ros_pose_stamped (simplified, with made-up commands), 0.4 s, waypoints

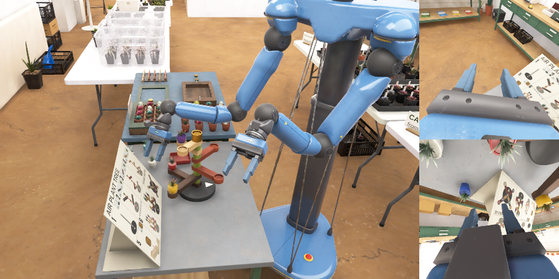R 588 -472 146, 57 10 -82, -16 99 1, 56. L 696 45 383, 85 15 -50, 17 -99 0, 56. Base. Camera 1343 476 989, -65 -54 -53, -65 76 2
right_pose: {position: {x: 0.5879, y: -0.4721, z: 0.1458}, orientation: {x: -0.075, y: 0.950, z: 0.028, w: 0.301}}
right_gripper: {position: 0.0556}
left_pose: {position: {x: 0.6959, y: 0.0453, z: 0.3833}, orientation: {x: -0.863, y: -0.072, z: -0.498, w: 0.043}}
left_gripper: {position: 0.0558}
base: {forward: 0.0000, left: 0.0000, turn_left: 0.000}

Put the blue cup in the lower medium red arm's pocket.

right_pose: {position: {x: 0.5865, y: -0.5226, z: 0.1032}, orientation: {x: 0.111, y: 0.926, z: -0.041, w: 0.359}}
left_pose: {position: {x: 0.6960, y: 0.0456, z: 0.3830}, orientation: {x: -0.863, y: -0.072, z: -0.498, w: 0.043}}
